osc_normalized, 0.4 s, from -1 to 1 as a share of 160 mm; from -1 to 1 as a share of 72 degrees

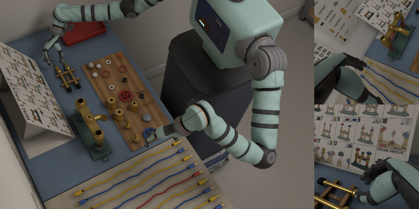R 556 -339 46, 0 69 -72, 100 1 1, 24, tips 13 21 104, 20 57 106, 5 58 105. L 410 253 245, 0 0 -100, -94 34 0, 81, tips 13 10 103, 18 -89 104, 3 -90 105. Base. Camera 813 695 1458, -32 -40 -86, -86 50 9

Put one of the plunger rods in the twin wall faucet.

[-0.001, -0.006, -0.051, 0.001, 0.001, -0.007, 0.41, 0.000, 0.000, 0.000, 0.000, 0.000, 0.000, 0.000, 0.000, 0.000, 0.000, 0.000, 0.000, 0.000, 0.000, 0.000, -1.00, 0.000, 0.000, 0.000, 0.000, 0.000, 0.000, 0.000, 0.000, 0.000, 0.000, 0.000, 0.000]
